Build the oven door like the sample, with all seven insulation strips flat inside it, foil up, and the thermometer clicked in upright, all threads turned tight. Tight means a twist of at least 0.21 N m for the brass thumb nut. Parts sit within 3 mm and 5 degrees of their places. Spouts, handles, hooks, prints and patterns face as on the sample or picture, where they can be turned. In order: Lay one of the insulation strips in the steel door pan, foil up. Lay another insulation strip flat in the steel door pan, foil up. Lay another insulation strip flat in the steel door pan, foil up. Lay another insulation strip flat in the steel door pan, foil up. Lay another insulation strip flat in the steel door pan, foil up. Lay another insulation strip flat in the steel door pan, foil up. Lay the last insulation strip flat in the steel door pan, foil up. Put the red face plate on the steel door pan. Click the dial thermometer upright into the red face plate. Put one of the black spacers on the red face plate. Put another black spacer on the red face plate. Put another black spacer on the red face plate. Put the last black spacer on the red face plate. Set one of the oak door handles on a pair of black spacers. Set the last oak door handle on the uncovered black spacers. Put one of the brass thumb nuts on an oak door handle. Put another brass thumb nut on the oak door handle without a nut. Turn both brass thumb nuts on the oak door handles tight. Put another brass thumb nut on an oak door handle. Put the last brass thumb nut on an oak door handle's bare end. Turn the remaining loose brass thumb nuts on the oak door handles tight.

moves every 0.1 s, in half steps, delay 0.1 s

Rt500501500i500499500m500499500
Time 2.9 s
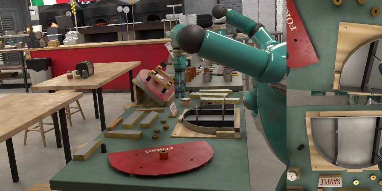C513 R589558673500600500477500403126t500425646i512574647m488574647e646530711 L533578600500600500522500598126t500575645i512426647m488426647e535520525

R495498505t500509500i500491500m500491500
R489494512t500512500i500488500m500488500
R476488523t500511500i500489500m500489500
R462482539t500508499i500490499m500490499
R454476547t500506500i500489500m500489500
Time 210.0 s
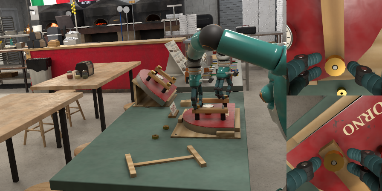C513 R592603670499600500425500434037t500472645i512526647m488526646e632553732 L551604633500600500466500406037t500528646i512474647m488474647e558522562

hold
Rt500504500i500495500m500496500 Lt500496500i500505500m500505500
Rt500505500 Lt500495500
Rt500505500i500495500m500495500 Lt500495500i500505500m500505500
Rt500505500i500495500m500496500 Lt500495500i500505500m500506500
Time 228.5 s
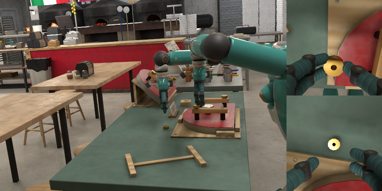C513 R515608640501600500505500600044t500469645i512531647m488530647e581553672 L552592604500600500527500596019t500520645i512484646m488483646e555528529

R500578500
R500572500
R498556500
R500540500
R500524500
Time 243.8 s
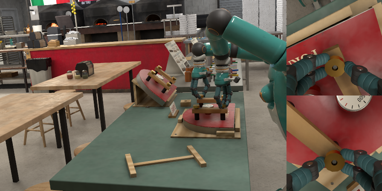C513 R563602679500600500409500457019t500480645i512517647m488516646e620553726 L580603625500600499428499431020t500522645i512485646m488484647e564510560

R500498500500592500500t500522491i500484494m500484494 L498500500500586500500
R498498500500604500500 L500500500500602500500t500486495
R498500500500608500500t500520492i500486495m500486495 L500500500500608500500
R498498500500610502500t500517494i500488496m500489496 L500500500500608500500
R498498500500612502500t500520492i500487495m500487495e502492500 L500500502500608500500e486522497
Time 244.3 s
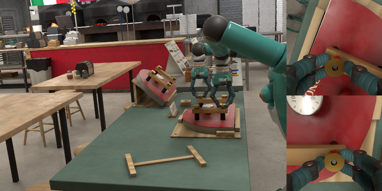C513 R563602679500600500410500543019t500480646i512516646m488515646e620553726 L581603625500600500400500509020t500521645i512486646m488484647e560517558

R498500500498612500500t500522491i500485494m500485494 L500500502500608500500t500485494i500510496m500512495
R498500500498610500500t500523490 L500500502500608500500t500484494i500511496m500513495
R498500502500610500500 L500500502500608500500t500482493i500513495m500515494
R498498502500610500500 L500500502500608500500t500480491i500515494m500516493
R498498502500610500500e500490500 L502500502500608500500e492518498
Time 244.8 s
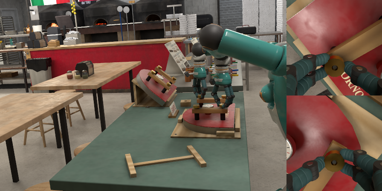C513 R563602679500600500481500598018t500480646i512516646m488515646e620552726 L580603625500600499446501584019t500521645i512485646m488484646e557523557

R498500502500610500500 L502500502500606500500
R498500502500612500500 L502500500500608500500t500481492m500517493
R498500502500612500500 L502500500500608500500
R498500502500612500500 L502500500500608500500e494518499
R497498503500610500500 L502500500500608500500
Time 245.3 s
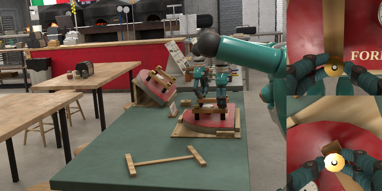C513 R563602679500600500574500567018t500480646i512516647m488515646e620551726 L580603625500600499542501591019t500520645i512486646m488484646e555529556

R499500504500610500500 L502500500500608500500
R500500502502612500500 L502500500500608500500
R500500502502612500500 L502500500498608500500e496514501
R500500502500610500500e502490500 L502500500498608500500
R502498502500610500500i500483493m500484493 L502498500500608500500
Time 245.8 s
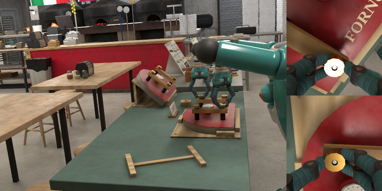C513 R563602679500600500596500471018t500481645i512517647m488516647e620550726 L580603626500600499599500514019t500520645i512485646m488484646e553534556

R500498502500610500500t500519492i500485494m500486494 L502500500500608498500
R500500502500610500500t500520491i500484494m500484494 L502500500500608500500
R502500502500610500500t500519492i500485494m500486494 L502500500500608500500
R500498500500612500500t500515494i500488496m500489496 L502500500500608500500
R500498500500612500500t500516493i500487495m500488495 L500500500498608500500e498510502
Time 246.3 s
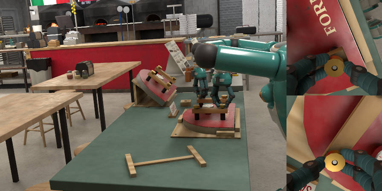C513 R563602679500600500515500401018t500481645i512517647m488516646e620548726 L581603626500600500556500417019t500520645i512486646m488484646e552540556

R500500500500598500500t500515494i500488496m500489496e502490500 L500498500498596500500
R500500500500576500500 L500498500500574500500
R500498500500548500500 L500500500500548500500
R500500500500520500500 L500500500500522500500
Rt500516494
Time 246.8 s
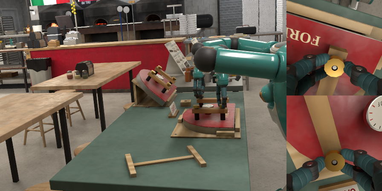C513 R563602679500600500449500414019t500480645i512517647m488516646e621547726 L581603626500600499493499400019t500520645i512486646m488484646e552541556

R500498500500500500500
hold
Rt500508497i500494498m500494498 L500498500t500490497i500507498m500509497
Rt500499500i500499500m500499500 Lt500501500i500501500m500501500
R500496500t500498500i500501500m500501500 L500496500t500501500i500499500m500499500
R500494500t500498500i500503500m500503500 L500496500t500502500i500497500m500497500
R500494500500490500500t500497500i500504500m500504500 L500494500500488500500t500503499i500496499m500497499
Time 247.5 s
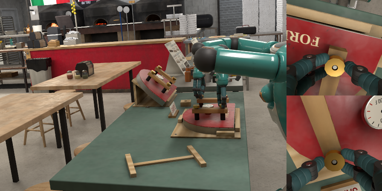C513 R563602679500600500447500415022t500478646i512518647m488517647e621547726 L581603626500600499491499400022t500523645i512484647m488483647e552541556

R500494500500470500500t500493500i500508500m500509500 L500494500500466500500t500506500i500490500m500492500
R500496500500442500500t500495500 L500496500500440500500t500506500i500491500
R500500500500412500500 L500498500500414500500t500502500e502484498
R500500500500394500500 L500498500500398500500
R500500498500390500500 L500500500500394500500t500499500
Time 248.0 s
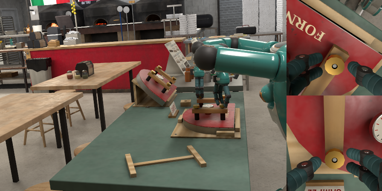C513 R563601679500600500486500401037t500472646i512526647m488526647e621547726 L581602626500600499533499406037t500529645i512475647m488475647e552539556

R500500498500390500500 L500500500500392500500e504484501
R500500500500388500500 L500500498500392500500
R500500502500388500500e500498500 L500500500500392500500e504480499
R500500500500388500500 L500500500500392500500
R500498500502390500500 L498498500500392500500
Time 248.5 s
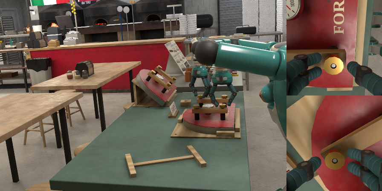C513 R563601679500600500584500446038t500472646i512527647m488527647e620549726 L581602626500600499599499487037t500528645i512474647m488474647e553533556

R502500500500390500500 L500500500500392500500e506478499
R500500500500390500500 L500500500500392500500
R500500500500388502500 L500500500500392500500
R500502500500388500500 L500500500500392500500
R500500500500390500500 L500500500500392500500e508474500
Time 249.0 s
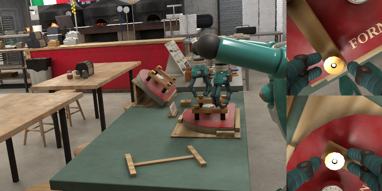C513 R563601679500600500594500535038t500472646i512527647m488527647e620550726 L581602625501600499571500570037t500528645i512474647m488474647e554529556

R500500500500390500500 L500500500500392500500
R500500500500388500500e500498500 L500500500500392500500
R500498500500388500500 L500498500500392500500
R500500500500390500500 L500500498500392500500
R500502500500388500500 L502500500500392500500e511476505
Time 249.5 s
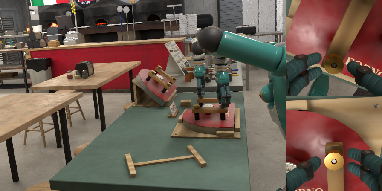C513 R563601679500600500517500599038t500472646i512527647m488527647e620550726 L580602626501600500479501598037t500528645i512474647m488474647e557523557

R500500500500388500500 L502500500500392500500
R500498500500390500500 L500500500500392500500
R500500500500390500500 L500500500498392500500e517470508
R500500500500388500500 L500500500500392500500
R500500500500388500500e500498500 L500500500500392500500
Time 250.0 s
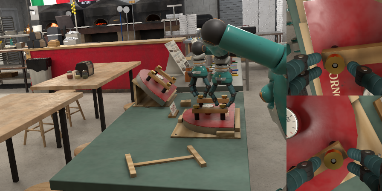C513 R563601679500600500424500565038t500472646i512527647m488527647e620552726 L580602625500600499406500534037t500528645i512474647m488474647e560516558

R500500500500390500500 L500500500500394500500
R500502500500390500500 L500502500500394500500
R500506500500402500500 L500504500500404500500
R500506500500422500500 L500506500500424500500e518478512
R500506500500450500500 L500506500500454500500
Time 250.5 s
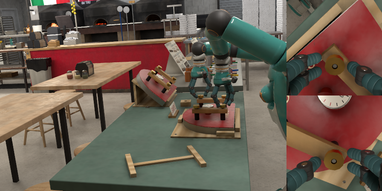C513 R563602679500600500404500471038t500472646i512527647m488527647e620553726 L580602625500600500419500441037t500528645i512474647m488474647e565509560

L500504500500480500500
R500502502500496500500
hold
R500500500
Rt500506500i500493500m500494500 Lt500496501i500505500m500505500
hold
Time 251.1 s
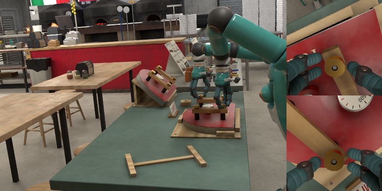C513 R563602679500600500413500451037t500472646i512527647m488527647e620554726 L580603625500600500433499425037t500527645i512474647m488474647e566507561

Rt500506500m500494500 Lt500496500i500505500m500506500
Rt500506499i500493499m500494499 Lt500494500i500505500m500506500
Rt500501499i500493499m500494499 Lt500494500i500505500m500506500
Rm500494500 Lt500499500i500505500m500506500
Ri500499500m500495500 Li500505500m500503500
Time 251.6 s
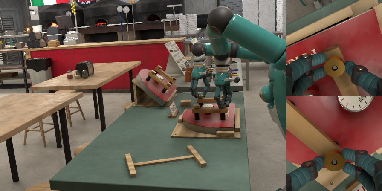C513 R563602679500600500413500451023t500478646i512518647m488518646e620554726 L580603625500600499433499425024t500522646i512481647m488482647e566507561

Rt500505499i500497499m500498500 Lt500497499i500501500m500502499
Rt500514496i500491497m500493497 Lt500488496i500505498m500507497
Rt500521492i500484494m500487494 Lt500480493i500511496m500513495
Rt500522491i500483493m500485493 Lt500476490i500515494m500517493
Rt500522491i500482493m500485494 Li500515494
R500500500500514500500 L502500502500512500500m500517493
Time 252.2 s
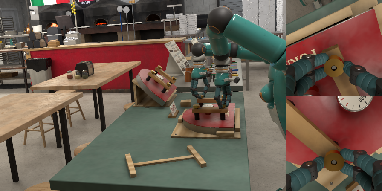C513 R563603679500600500413500451020t500479645i512516647m488515646e620554726 L580603625500600499433499425019t500520645i512484646m488484647e566508561

R500500500500538500500t500516494i500487495m500490496 L502498502500532500500
R500498500500566500500 L502498500500560500500
R500498500500590500500 L502500500500586500500
R500500500500604500500 L502500500500602500500
R500500500500610500500t500517494e500492500 L502498500500608498500
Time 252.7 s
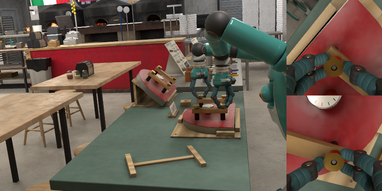C513 R563603679500600500400500504020t500479645i512516647m488515646e620554726 L580603625500600499405499468019t500520645i512484646m488484646e564511560

R500500500500612500500t500519492i500485494m500488495 L502500500500610498500
R498500500500610500500t500521491i500483493m500486494 L502500500500610500500e485524493
R498500500500610500500t500522491 L502498500500610500500
R498498500500612502500 L502498500500608500500
R498498500500610500500 L502500500500608500500
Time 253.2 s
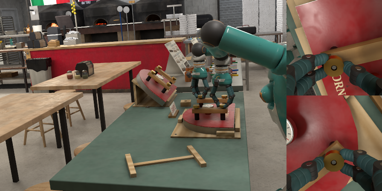C513 R563603679500600500461500592020t500479645i512516646m488515646e620553726 L580604625500600499428501570019t500520645i512484646m488484646e558520558

R498500500500610500500e500492500 L502500500500610500500e490520498
R498500500500612500500 L502498500500610500500
R498498502500612500500 L502498500500608500500
R498498502500610500500 L502500500500608500500
R498500502502610500500 L502500500500610500500
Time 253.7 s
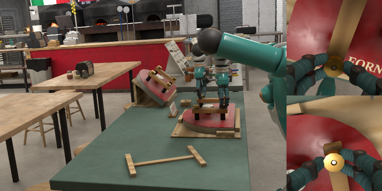C513 R563603679500600499559500581020t500479645i512516646m488515646e620551726 L580604626500600500522500598018t500519645i512484646m488484646e555527557

R498500502502610500500 L500498500500608500500t500480492i500513495m500515495e494518499
R498498502500612500500 L500500500500608500500t500478491i500515494m500517494
R497500503500612500500 L500500500500608500500m500517493
R497500503500610500500 L500500500500608500500t500481492i500513495m500516494
R499498504500610500500e502490500 L500500500500606500500t500485494i500510496m500513495e496512499
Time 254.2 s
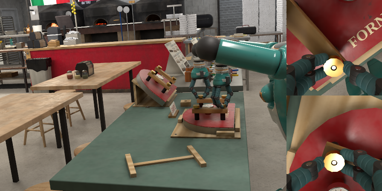C513 R563603679500600500600500501020t500479645i512516646m488516646e620551726 L581604626500600500590500543018t500519645i512484646m488484647e554532556

R499498504500612500500 L500498500500608500500
R500500502500612500500 L500498500500608500500
R500500502500612500500 L500500500500608500500
R500498502500610500500 L500500500500608500500
R500500502500610500500 L500500500500608500500e498508500
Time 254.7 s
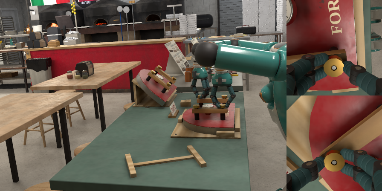C513 R563603679500600500552500415020t500479645i512517647m488516646e620550726 L581604625501600499585499447019t500520646i512484646m488484647e553536556

R500500502500610500500 L500500502500608500500
R502498502500612500500t500516494i500486495m500489496e502490500 L500500502500608500500
R502500502500598500500t500515494i500487495m500490496 L500500500500596500500
R500500500500576500500t500516494i500486495m500489496 L500498500500574500500t500482493i500512496m500514495
R500500500500550500500t500515494 L500498502500548500500t500481492i500513495m500515494
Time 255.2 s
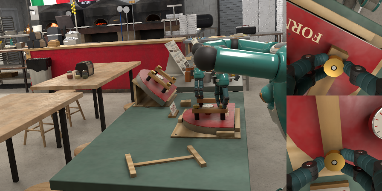C513 R563603679499600500460500408020t500479645i512517647m488516646e621548726 L581604625501600499507499400019t500520645i512484646m488484647e552540556

Rm500489496
R500500500500504500500 L502500502500504500500t500480492i500513495
Lt500478490i500515494m500517493
L500498500500500500500
R500498500t500508498i500493498m500495499 Lt500489496i500508497m500509497
Rt500499500i500499500m500499500 Lt500501500i500501500m500501500
R500496500t500498500i500501500m500501500 L500496502t500502500i500498500m500499500
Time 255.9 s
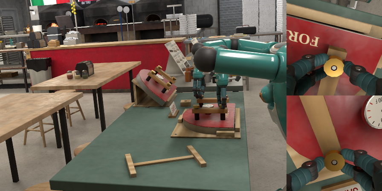C513 R563603679500600500447500415021t500479646i512517647m488516646e621548726 L581604625501600499492499400019t500520645i512484646m488484647e551541556

R500496500t500498500i500503500m500503500 L500494500t500502500i500497500m500497500
R500494500500490500500t500497500i500504500m500504500 L500494500500488500500t500503500i500496500m500496500
R500494500500470500500t500494500i500508500m500508500 L500494500500466500500t500506500i500492500m500491500
R500496500500440500500t500496500 L500496500500440500500
R500498500500412500500t500498500m500505500 L500498500500414500500t500503500e504484501
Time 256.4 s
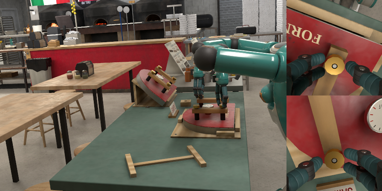C513 R563601679500600500461500408033t500473646i512524647m488522647e621548726 L581602626501600499510499400032t500526646i512477646m488477647e552540556

R500500500500396500500 L500500500500398500500
R500500500502390500500 L500500500500394500500e504480499
R502502500502388500500m500501500 L500500498500392500500
R500500500500388500500 L500498500500392500500
R500500500500390498500e498498500 L500502500500394500500e506482501
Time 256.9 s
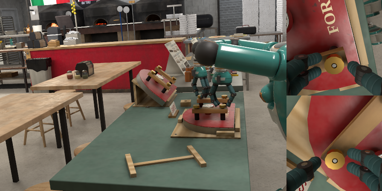C513 R563601679499600500555501416037t500472646i512527647m488526647e621549726 L581602626500600499587499450038t500528646i512474646m488473647e553536556

R500498500502388498500 L500500500500392500500
R500498500500388500500 L500498500500392500500
R500500500500388500500 L500500500500392500500e506482501
R500500500500390500500 L500500500500392500500
R500500500500390500500 L500500500500392500500e508474500
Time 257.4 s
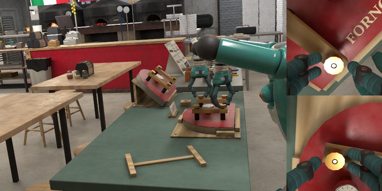C513 R563601679500600500600500505037t500472646i512527647m488526647e620550726 L581602626500600499588500547038t500528646i512474646m488473647e554531556

R500502500500388500500 L500500500500394500500
R500500500500388500500 L500500500500394500500
R502500500500388500500 L500500500500392500500
R500500500500388500500 L500500500500392500500e509476504
R500500500500390500500 L500500500500394500500
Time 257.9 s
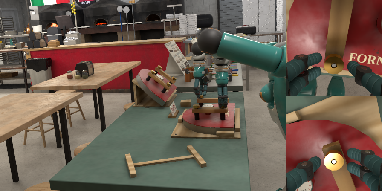C513 R563601679500600500537500593037t500472646i512527647m488526647e620552726 L580602626501600499498501600038t500528646i512474646m488473647e557524557

R500500500500390500500e498500500 L500500500500394500500
R500500500502388500500 L502500500500392500500e514470503
R500500500500388500500 L502500498500392500500
R500498500500388500500 L500498500500392500500
R500502500500390500500 L500500500498392500500
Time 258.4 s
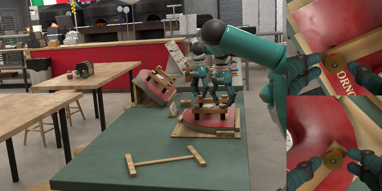C513 R563601679500600500447500585037t500472646i512527647m488526647e620552726 L581602625500600500420500560038t500528646i512474646m488473647e559518558

R500500500500390500500 L500500500500394500500e519470508
R500500500500388500500 L500500500500394500500
R500500500500388500500e500498500 L500500500500392500500
R500502500500390500500 L500502500500392500500
R500504500500402500500 L500504500500404500500
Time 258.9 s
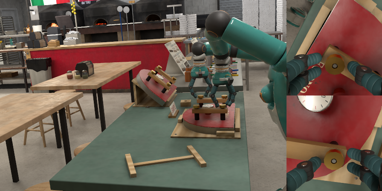C513 R563601679500600500400500497037t500472646i512527647m488526647e620553726 L580602626500600500406500465038t500528646i512474646m488473647e564511560

R500508500500424500500 L500508500500426500500
R500506500502450500500 L500506500500454500500
L500502500500480500500
R500500500500496500500
L500500500
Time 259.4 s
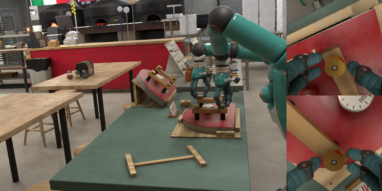C513 R563603679500600500413500450037t500472646i512527647m488526647e620554726 L580603625500600499434499425038t500528646i512474646m488473647e567507562

hold
R500500500500500500500t500506500i500494500m500495500 Lt500494499i500505500m500506499
hold
Rt500506500i500494500m500495500 Lt500494500
Rt500506500i500493500m500495500 Lt500495500i500505500m500504500
Rt500503500i500493500m500495500 Lt500501500i500505500m500504500
